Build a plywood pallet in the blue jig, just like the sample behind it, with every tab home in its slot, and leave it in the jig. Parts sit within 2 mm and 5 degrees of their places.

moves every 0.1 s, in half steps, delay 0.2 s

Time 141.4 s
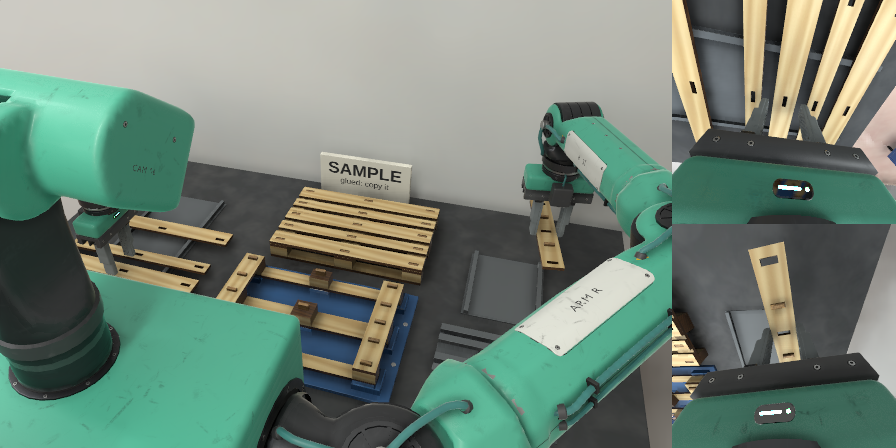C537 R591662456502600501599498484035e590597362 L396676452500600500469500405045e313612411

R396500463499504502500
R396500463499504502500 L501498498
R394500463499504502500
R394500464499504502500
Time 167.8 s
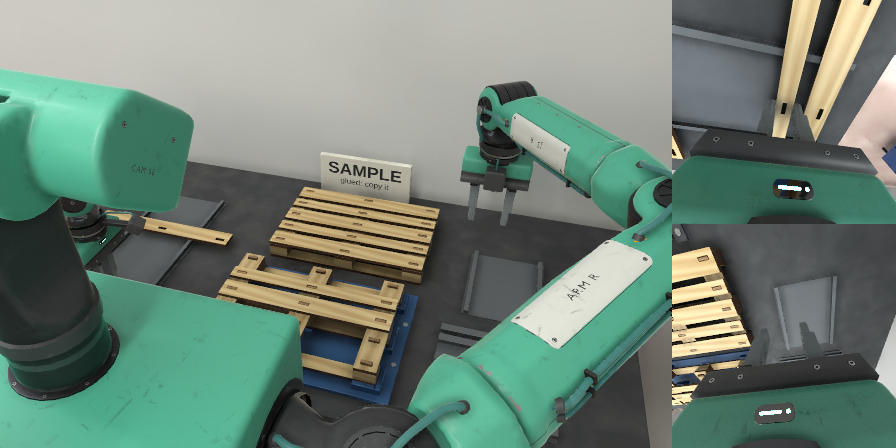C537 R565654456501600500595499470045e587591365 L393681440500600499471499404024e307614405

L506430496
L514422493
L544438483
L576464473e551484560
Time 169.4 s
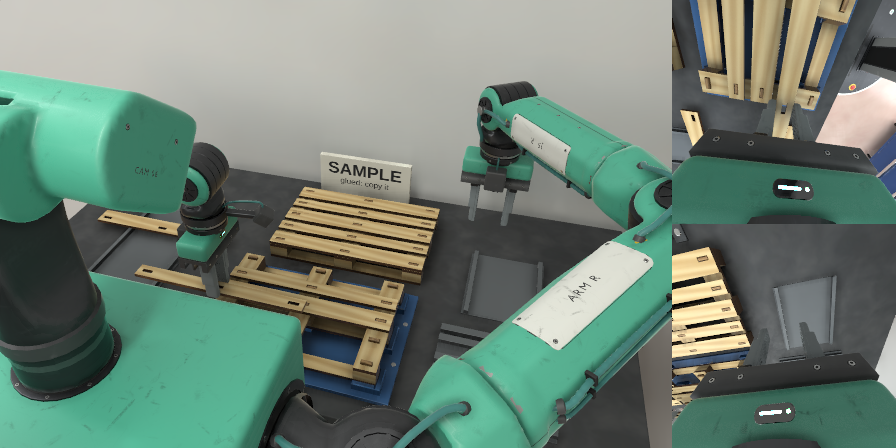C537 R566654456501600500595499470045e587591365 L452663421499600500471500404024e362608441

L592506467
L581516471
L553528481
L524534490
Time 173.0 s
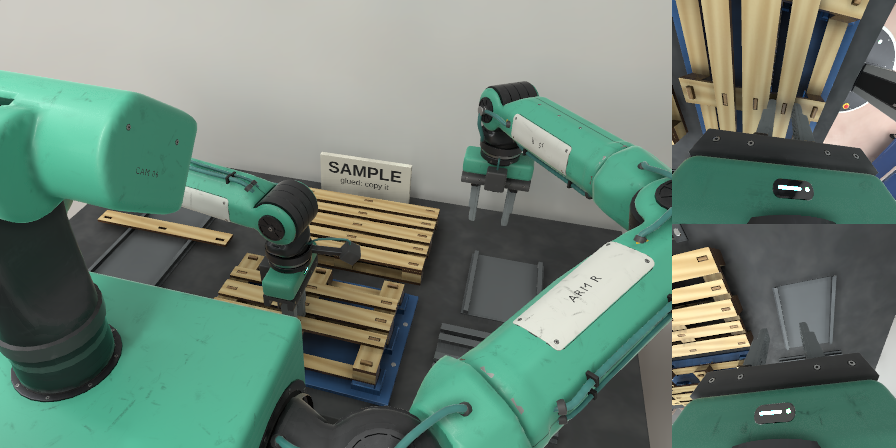C537 R566654456501600501595500470045e587591365 L480672411500600500471500404024e394613445

L499492497
L499486497
L494474498
L487462501
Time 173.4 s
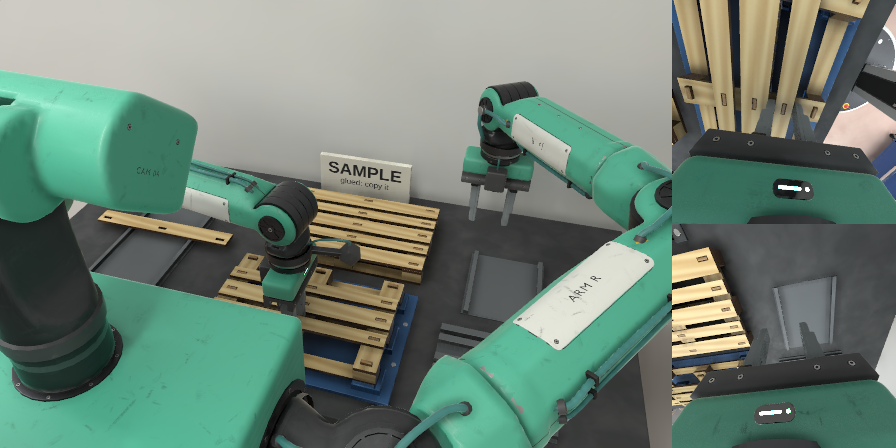C537 R566654456501600500595500470045e587591364 L480672411500600500471500404027e394613445

L463460506500500500518
L428472511e426482500
L404484517e400486495
L395494517
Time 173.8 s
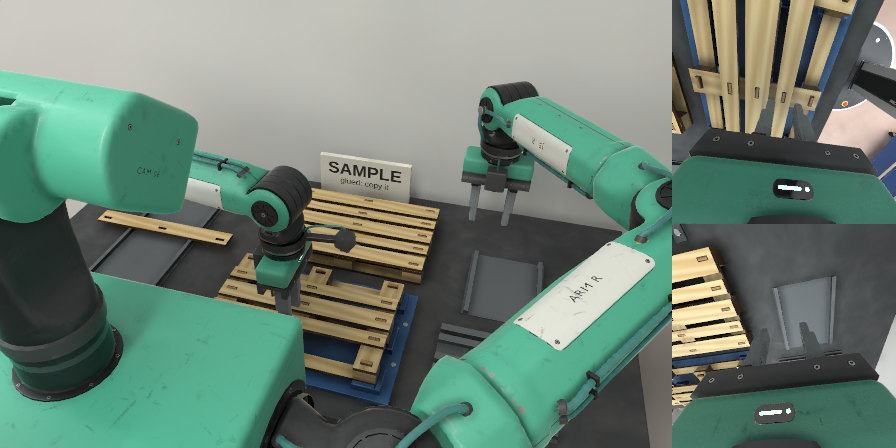C537 R566654456501600501595500470045e587591364 L477665411500600500471500404027e390609445

L395498517
L397498518
L395500517
L395500517
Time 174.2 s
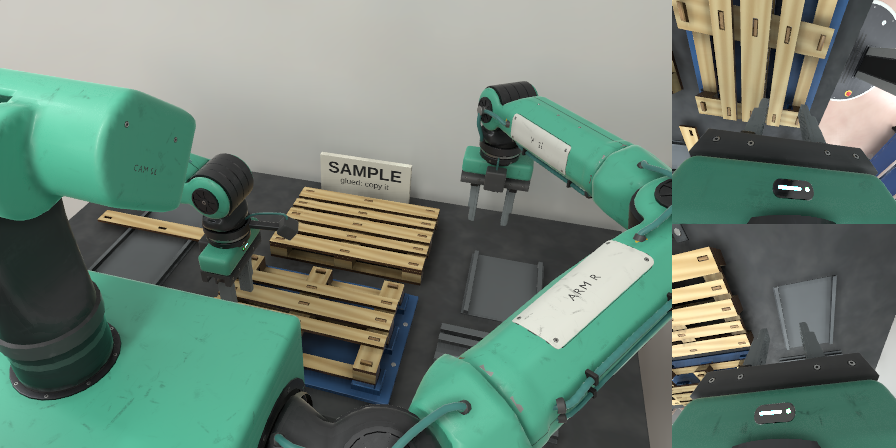C537 R565654456501600500595500470045e587591365 L456663415500600500471500404045e367608443

L395498519e385500448
L395498517e391496439
L397498518
L397498518
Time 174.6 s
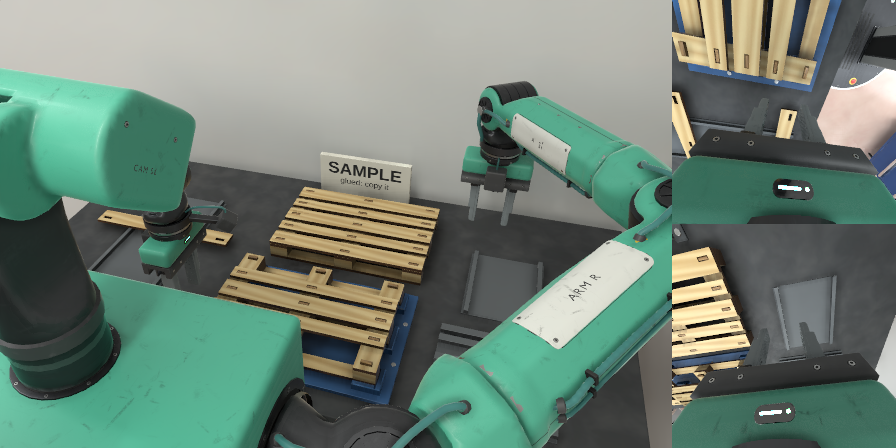C537 R565654456501600500595500470045e587591364 L433663420500600500471500404045e341609433

L397498518
L397500518
L399504519
L404510517e434504414
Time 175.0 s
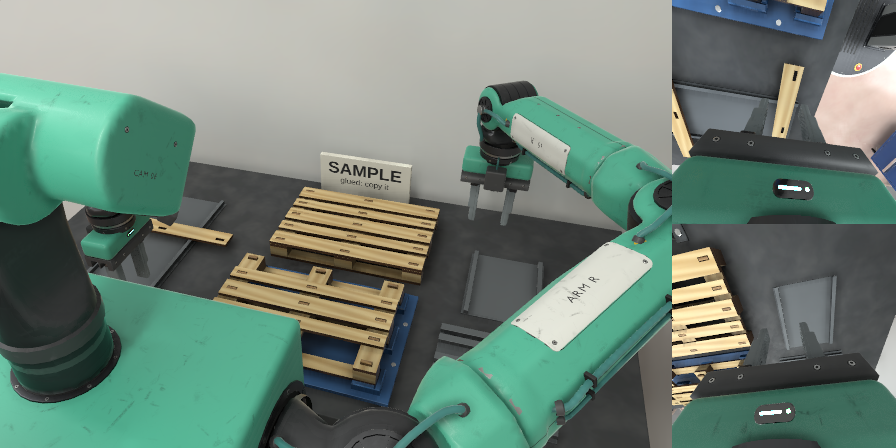C537 R565653456501600501595499470045e587591365 L411663424500600499471500404045e318610417

L426524512e452502433
L458540507502500501500
L484548502
L496544500
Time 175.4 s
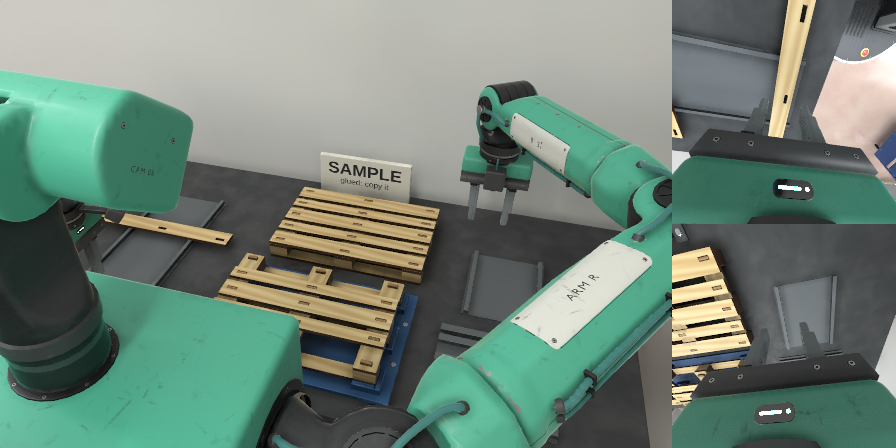C537 R565653456501600501595499470045e587591365 L391666428500600499471499404045e303611398

L500530500
L501512498
hold
hold
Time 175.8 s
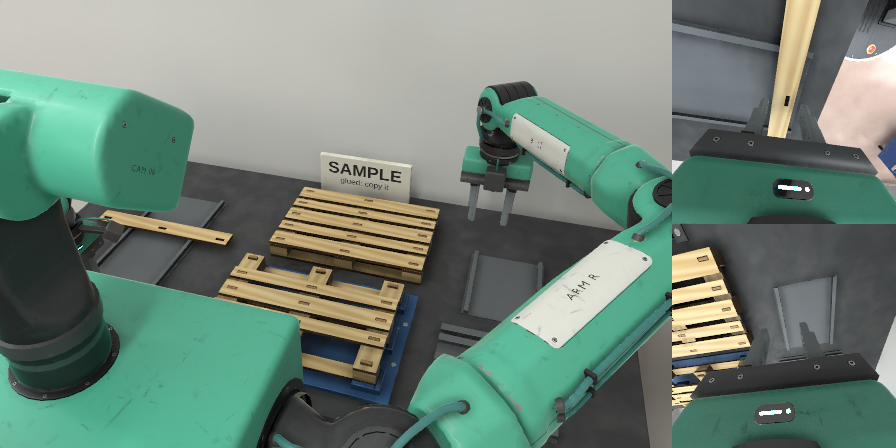C537 R565654456501600500595499470045e587591365 L389675429500600500470500404045e302613396

hold
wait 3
L503498497
hold
hold
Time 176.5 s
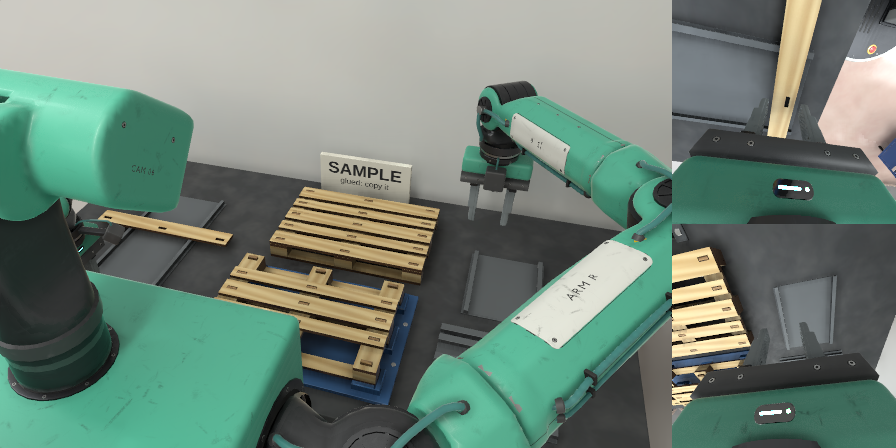C537 R565654456501600500595499470045e587591365 L389676428500600500471500404045e302613396

hold
L501514498
L501528498
L500524500
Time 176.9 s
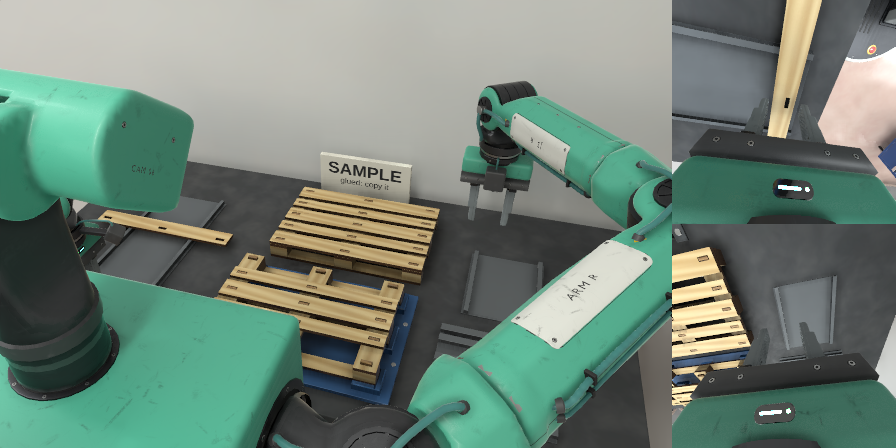C537 R565654456501600500595499470045e587591365 L389676428500600500470500404045e302613396

L500512500
L501504498
hold
hold
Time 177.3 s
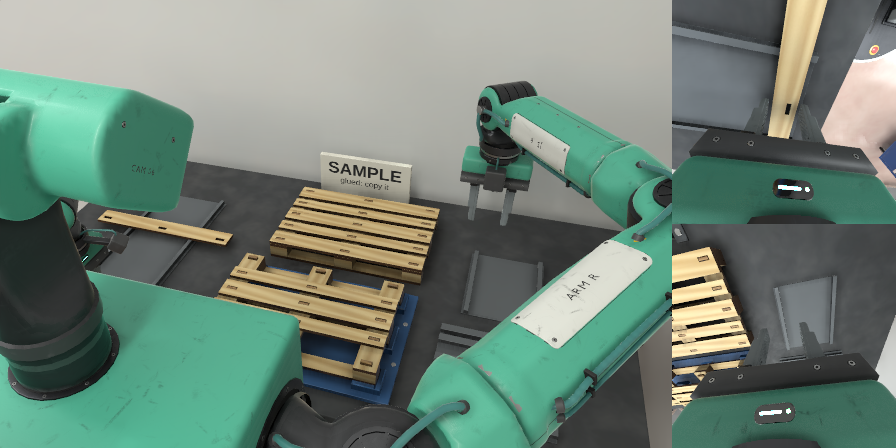C537 R565654456501600500595499470045e587591365 L389681429500600500470500404045e302614397

L499498497500500500460
L499498497500500500460
L501498498500500500465
L501498498
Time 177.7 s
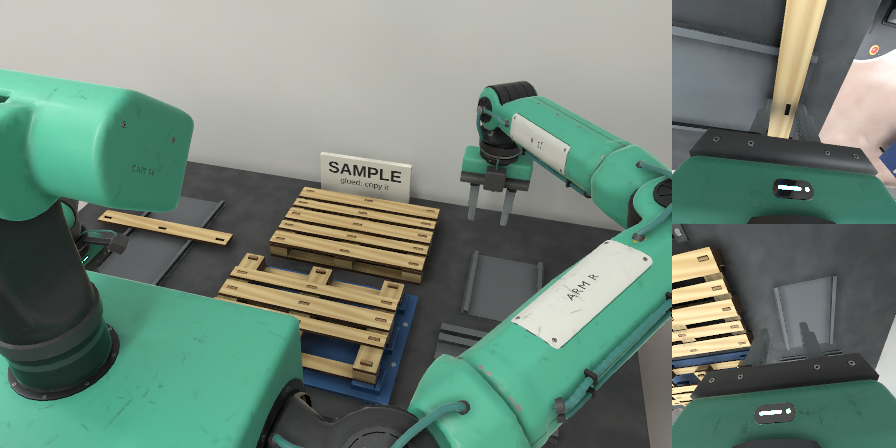C537 R565654456501600500595499470045e587591365 L389681428500600500470500404035e302614397

L501494498
L499476497
L501452498
L506430496
L514422493
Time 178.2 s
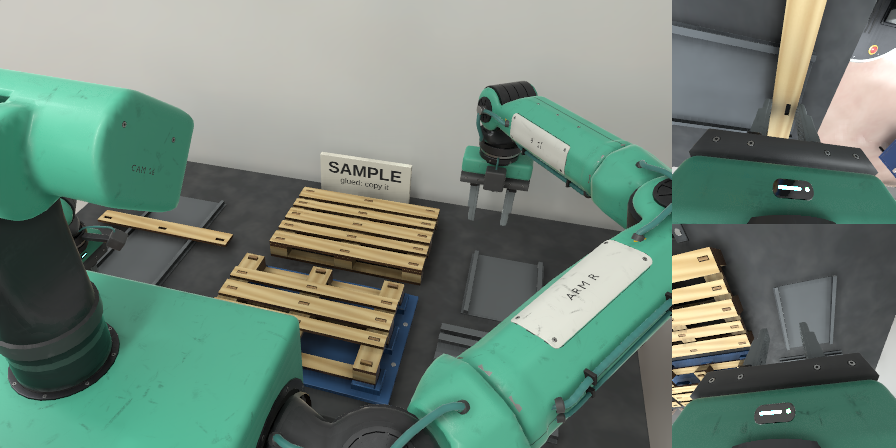C537 R565654456501600500595499470045e587591365 L389677428500600500470500404035e302614397

Re498504506 L544438483e529482545
L577464476e555482577
L597484471
L603494467
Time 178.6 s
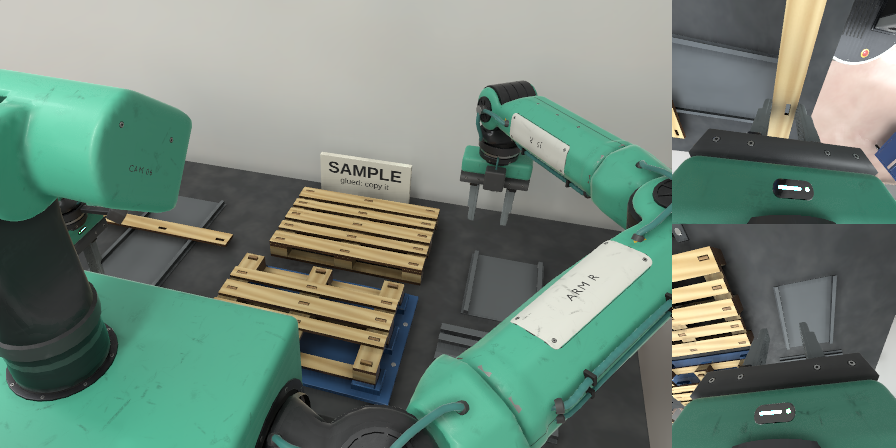C537 R565653456501600500595499470045e587591365 L396664426500600500471500404035e304611400

L603498465
L602498464
L601500466e606494579
L603500467e615492572
